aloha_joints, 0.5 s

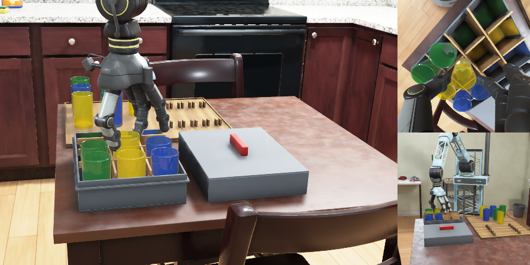R joints 13 46 7 97 -5 38 -73, 757 -94 878, 0 3 -100, 37 93 3, 48, tips 0 -37 176, 30 95 176, 0 34 178, -30 95 176. Torso joints 534. Camera 1056 -1082 1247, -14 93 -33, 99 16 3
[0.235, 0.799, 0.122, 1.688, -0.089, 0.661, -1.267, 0.32, 0.000, -0.037, 0.176, 0.030, 0.095, 0.176, 0.000, 0.034, 0.178, -0.030, 0.095, 0.176, 0.534]

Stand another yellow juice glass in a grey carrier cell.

[0.234, 0.822, 0.120, 1.688, -0.093, 0.634, -1.265, 0.22, 0.000, -0.023, 0.172, 0.030, 0.095, 0.176, 0.000, 0.012, 0.172, -0.030, 0.095, 0.176, 0.534]
